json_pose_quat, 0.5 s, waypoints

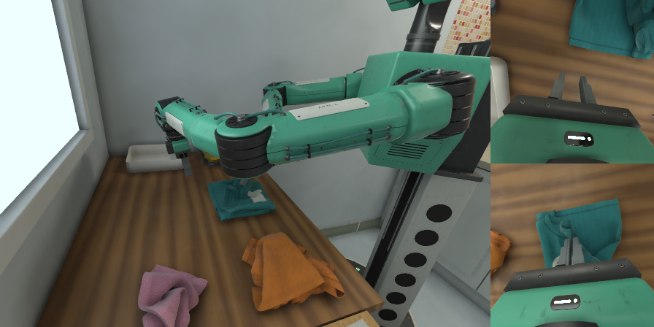R 485 163 862, 37 25 -89, 57 -83 0, 4. L 680 165 864, -17 -12 -98, -56 83 0, 29. Base. Camera 334 818 1227, 20 -89 -41, -96 -25 8
{"right": {"position": [0.485, 0.163, 0.862], "rotation": [0.067, -0.930, -0.288, -0.219], "gripper": 0.004}, "left": {"position": [0.680, 0.165, 0.864], "rotation": [0.101, 0.292, -0.951, 0.032], "gripper": 0.029}, "base": [0.000, 0.000, 0.000]}

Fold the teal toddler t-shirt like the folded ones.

{"right": {"gripper": 0.002}, "left": {"position": [0.630, 0.130, 0.829], "rotation": [0.117, 0.291, -0.949, 0.038]}}
